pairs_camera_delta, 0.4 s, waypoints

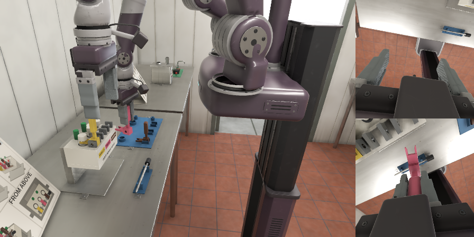R -182 2 860, -1 89 45, 40 -41 82, 25. L -161 -34 515, -1 90 44, 12 -44 89, 94. Base. Camera 624, 2 -90 -44

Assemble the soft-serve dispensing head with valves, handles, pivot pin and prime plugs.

R: position x=-19 y=+13 z=-30 rotation rx=-0.7 ry=+0.8 rz=+0.1 grip=-10 | L: position x=-1 y=+0 z=+0 | base forward=+0 left=+0 turn_left=+0.0
